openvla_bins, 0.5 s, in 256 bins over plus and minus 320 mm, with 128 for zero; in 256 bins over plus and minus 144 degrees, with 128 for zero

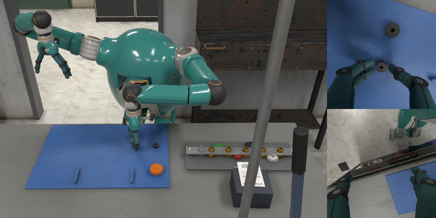R -481 -160 1463, 0 83 56, 97 14 -21, 126, tips 0 -75 146, 12 74 147, -12 74 147. L -112 137 1350, 0 83 56, 21 55 -81, 30, tips 0 24 145, 12 -23 146, -12 -23 147. Base. Camera 902, 0 -83 -56

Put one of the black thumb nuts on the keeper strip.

128 128 128 128 128 128 255 128 128 128 128 128 128 128 128 128 128 129 129 128 128 128 44 128 126 128 128 130 128 128 130 128 128 128 128
